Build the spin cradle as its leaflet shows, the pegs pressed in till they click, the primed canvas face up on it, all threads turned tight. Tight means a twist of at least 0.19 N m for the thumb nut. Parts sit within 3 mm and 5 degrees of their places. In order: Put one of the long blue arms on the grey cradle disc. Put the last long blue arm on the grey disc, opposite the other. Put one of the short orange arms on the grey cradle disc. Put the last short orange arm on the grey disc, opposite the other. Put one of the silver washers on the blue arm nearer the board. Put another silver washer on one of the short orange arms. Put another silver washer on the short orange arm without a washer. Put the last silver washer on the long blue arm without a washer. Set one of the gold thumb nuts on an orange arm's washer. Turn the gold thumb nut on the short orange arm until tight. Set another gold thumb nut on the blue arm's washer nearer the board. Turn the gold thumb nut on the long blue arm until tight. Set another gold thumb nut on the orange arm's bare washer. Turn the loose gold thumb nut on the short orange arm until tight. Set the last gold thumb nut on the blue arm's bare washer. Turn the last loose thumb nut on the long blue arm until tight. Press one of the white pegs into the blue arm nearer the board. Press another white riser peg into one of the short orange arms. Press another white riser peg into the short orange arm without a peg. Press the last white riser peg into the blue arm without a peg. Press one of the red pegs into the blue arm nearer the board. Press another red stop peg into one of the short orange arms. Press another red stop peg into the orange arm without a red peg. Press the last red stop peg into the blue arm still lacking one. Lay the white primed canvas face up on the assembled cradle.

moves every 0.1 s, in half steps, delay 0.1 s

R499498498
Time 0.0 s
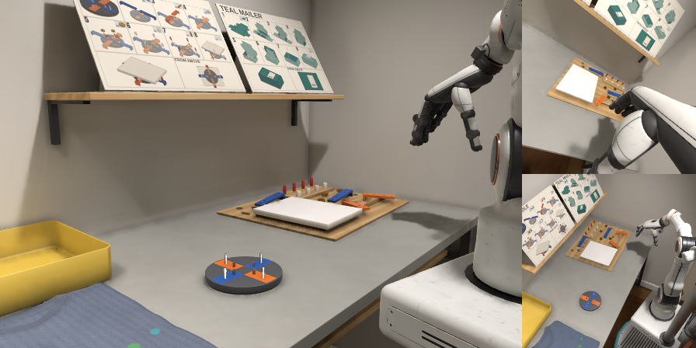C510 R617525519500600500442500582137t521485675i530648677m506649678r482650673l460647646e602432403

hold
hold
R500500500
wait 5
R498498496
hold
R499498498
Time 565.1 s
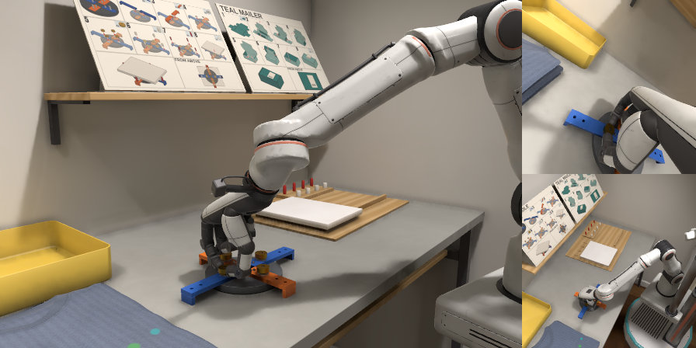C510 R484582443499600500440500580008t524545653i525584656m509565588r485561579l468560571e599473438

R502500499502524499500t504519492i503483491
R502500499500526500500t505521491i504481490
R504498498500526500500t506523489i505479488
R504498498500524500500i504479488
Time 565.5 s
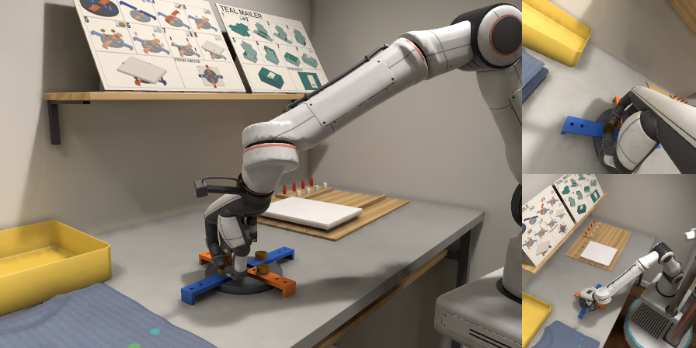C510 R484582443499600500455500589007t523546653i526584655m509565588r485561579l469560571e596475437

R502500499501524497500
R502498499501524497500
R502498499500524500500
R502498499500524500500
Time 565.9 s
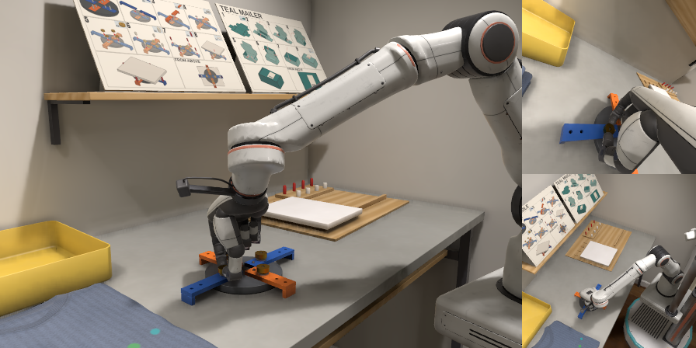C510 R484582443500600500474500596007t523546653i526584655m509565588r485561579l469560571e591478434

R502498499500524500500
R502498499500522500500
R502498499500516500500
R502498499500512500500
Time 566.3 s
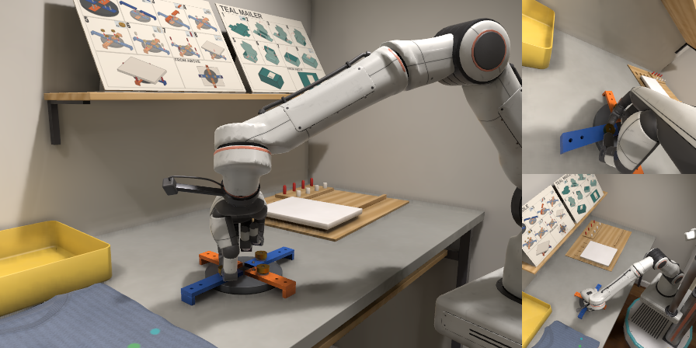C510 R484582442500600500489500599007t522546653i526584655m509565588r485561579l469560571e587481433

R502498499500510500500
R502498499500508500500
R502498499500508500500
R504498498500510500500
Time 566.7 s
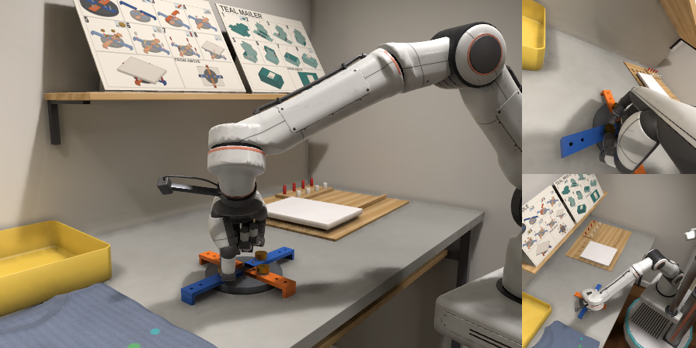C510 R484582442500600500494500600007t522546653i526584655m509565588r485561579l469560571e586482433

R504498498500510500500
R502498499499510498500
R502498499499510498500
R504498498500510500500
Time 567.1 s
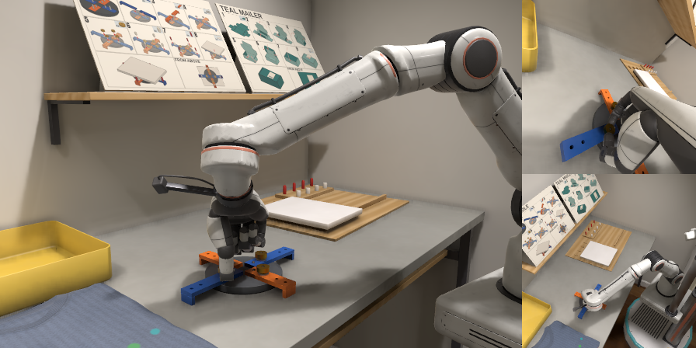C510 R484582442500600500501500600007t521546653i526584655m509565588r485561579l469560571e584484432

R504498498500510500500t509523490i504479489
R502498499500508500500
hold
hold
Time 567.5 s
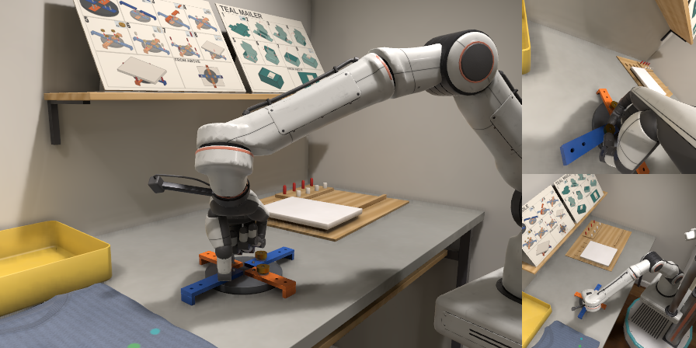C510 R484582442500600500506500600007t522546653i525584655m509565588r485561579l469560571e583485432

R503498501500486500500
R503498501500472500500t507518492i503484492
R503498501500480500500t502506498i501494498
Rt498500500i499500500l500500501
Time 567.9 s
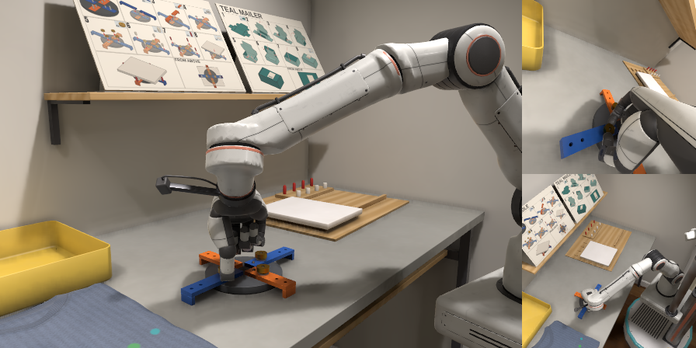C510 R484582442500600500492500600008t524546653i525585656m509565588r485561579l469560571e586482433

Rt498499500i500501500l500500501
Rt499498500i500501500l501500500
Rt500498499i500501499l501500500
Rt500494501i499506500m500499503r500499502l501499501
Rt501494501i499508500m500498509l500500504
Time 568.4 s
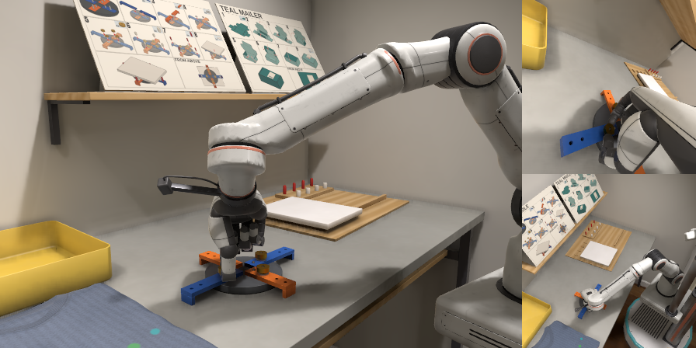C510 R484582442500600500492500600012t522543653i525588656m509564588r485561579l468560572e586482433

Rt501497501m500497510r500497508l501498505
Rt502500500i500502500m500498510r500498505l501497508
Rm500500508r500498509l501498505
R503492501i500500501r500499507
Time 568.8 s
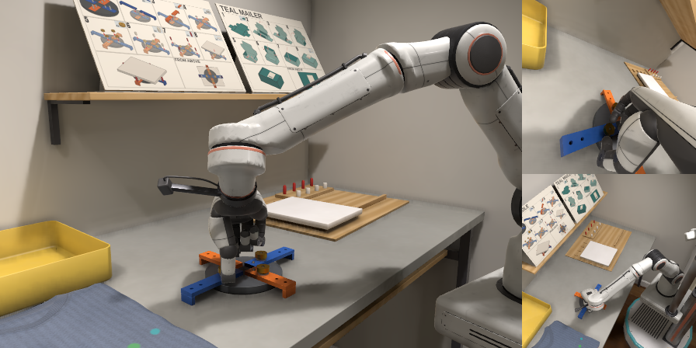C510 R484582442500600500492500600018t523539654i524594656m509561601r485558586l469556579e586482433

R503482501m500501503r500499506l501500502
R500470500l501500502
R500466500m500500501l501500502
R503478501l501500502
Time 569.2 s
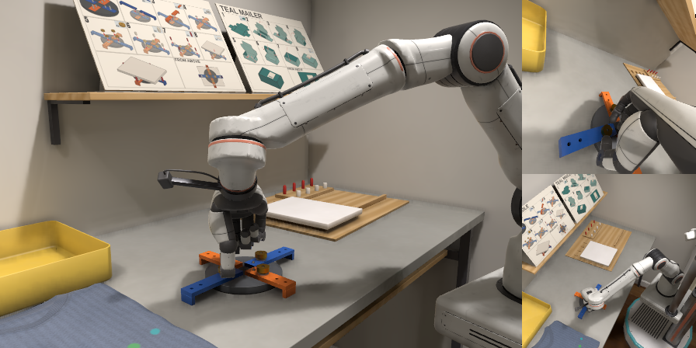C510 R484578442500600500492500600018t524539654i524594657m509562605r486557593l469556582e588481433

R503492501
Rl500499502
Rl500499501
R503496501
R503486501l501500500
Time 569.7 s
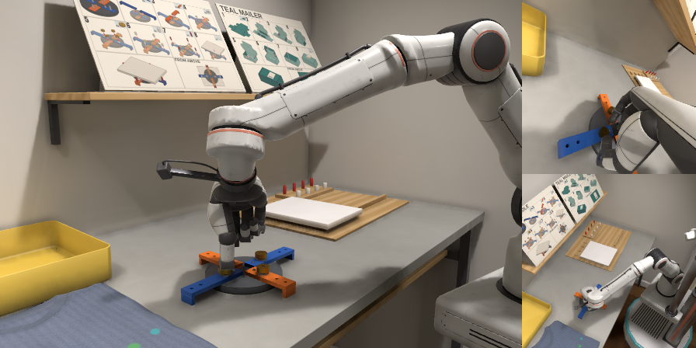C510 R484576442500600500492500600018t524539654i524594657m509562605r486557594l469555584e588481433

R502472499
R502458499
R503448501
R501456502
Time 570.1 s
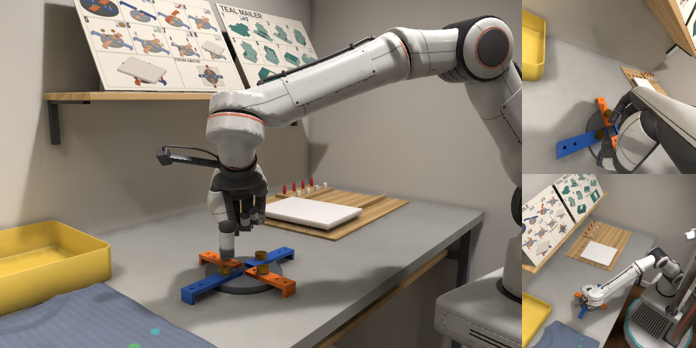C510 R484568442500600500492500600018t524539654i524594657m509562605r486557594l470555584e590479434

R500468500
R502482499
hold
hold
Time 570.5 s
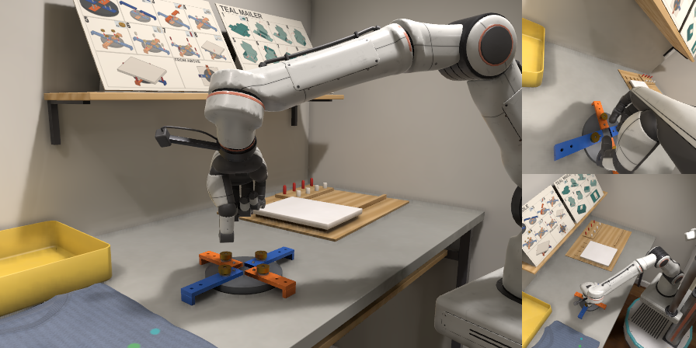C510 R484564442500600500492500600018t524539654i524594657m509562605r486557594l470555584e591479434

hold
B501496500
B504484500
B507470500
B509464500
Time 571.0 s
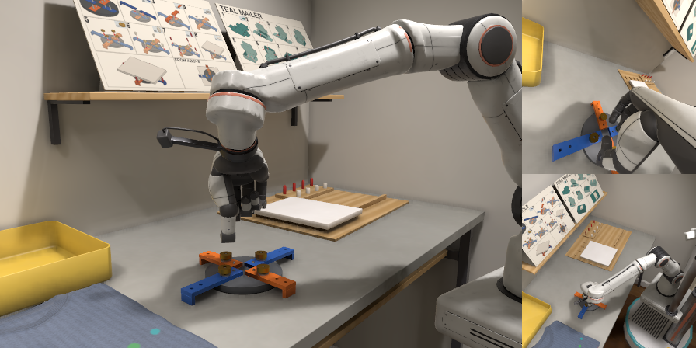C510 R487564445501600500492500600018t524539654i524594657m509562605r486557594l470555584e595479439

B507470500
B504485500
hold
hold
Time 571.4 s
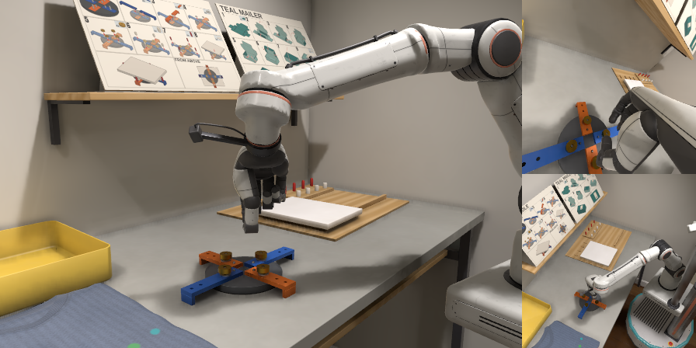C510 R495563455500600500492500600018t524539654i524594657m509562605r486557594l470555584e601479446

hold
hold
hold
hold
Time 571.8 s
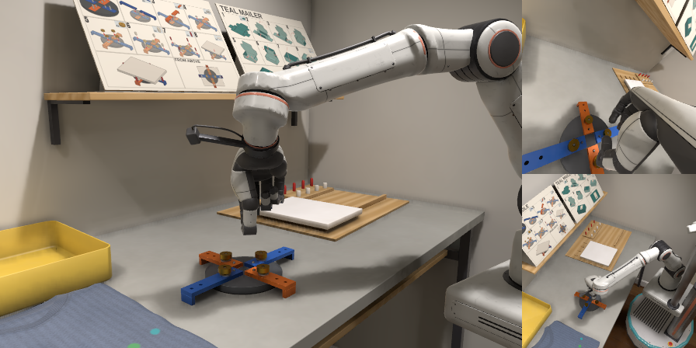C510 R494564454500600500492500600018t524539654i524594657m509562605r486557594l470555584e600479445

hold
R507496514t500504501i500496500
R512494534501498502500t501506499i501493498m500500499r500500499l500500499
R519490558499496503500t500501500i500498499m500500501r501500500l501500500
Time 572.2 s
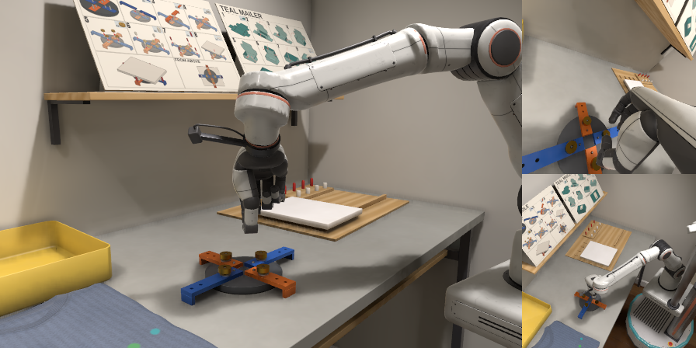C510 R495563457500600500491500600013t524542654i525591656m509562605r486557594l470555584e602477447

R523486576497494504500t500503498i501495498m500500499r500500499
R530482599498494505500t501511496i502488495m500500496r500501496l500501497
R534480612501494506500t500499500i500500501m500500501r500500501l500500501
R536480616501494506500t500496502i499506502r500500502
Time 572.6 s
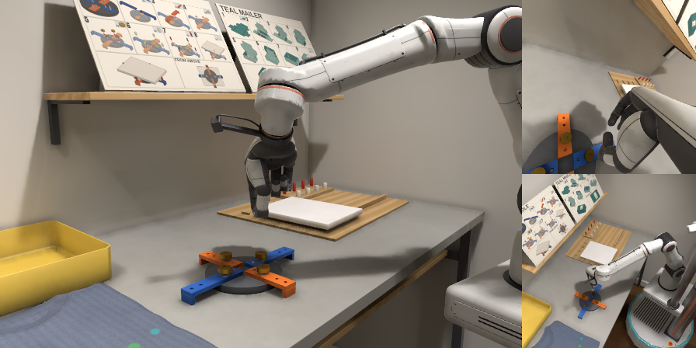C510 R500561474497600499487501599002t525549652i526582653m509562602r486557591l470556582e610472453

R535482619501492506500
R535482619501492506500
R536482618500494504500i500500501
R537484620501494506500
